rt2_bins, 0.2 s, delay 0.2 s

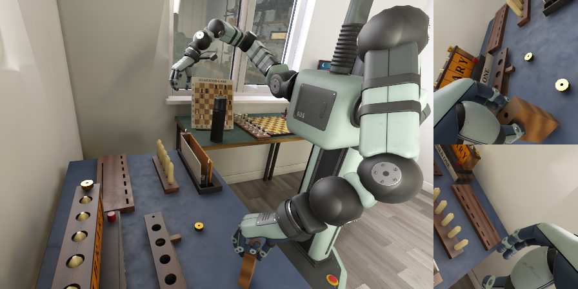R 473 -348 299, 0 0 -100, 96 27 0, 33, tips 13 16 105, 20 62 106, 6 62 105, -8 33 56. L 503 271 100, 1 0 -100, -66 75 -1, 18, tips 13 -25 105, 18 -56 106, 4 -56 107, -8 -34 56. Base. Camera 729 503 463, -42 -81 -41, -90 42 10

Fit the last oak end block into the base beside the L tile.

0 128 128 128 128 128 128 150 128 128 128 128 128 128 128 128 128 128 128 128 125 104 138 128 128 117 244 128 128 128 128 128 128 128 128 128 128 128 128 128 128 128
